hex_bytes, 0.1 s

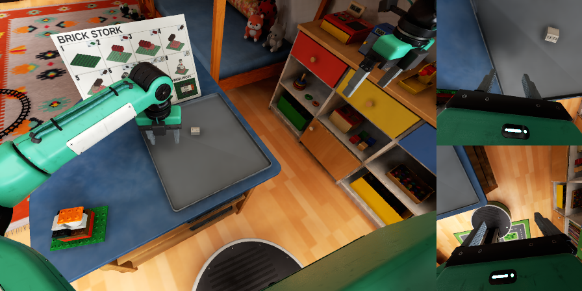R 393 301 400, 0 100 0, 93 0 37, 110. L -124 506 356, 0 100 -1, 99 0 11, 60. Base. Camera 607, 6 83 56, 100 -8 0

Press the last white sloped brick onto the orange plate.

8008008008008008000008D78CB8487F9805818749800800800
